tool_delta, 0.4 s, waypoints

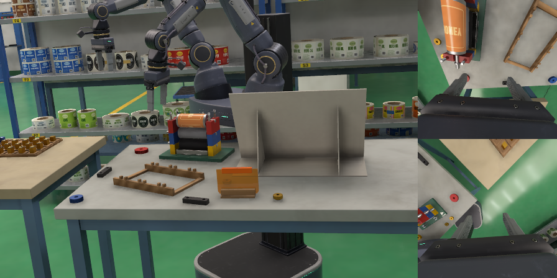R -440 243 2156, 0 100 0, -63 0 77, 70. L -209 347 1825, -12 99 4, -34 0 -94, 92. Base. Camera 565, -2 26 97, 100 8 0

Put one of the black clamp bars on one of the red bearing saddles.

R500500500500500500500 L424586608498483494504 B500500500
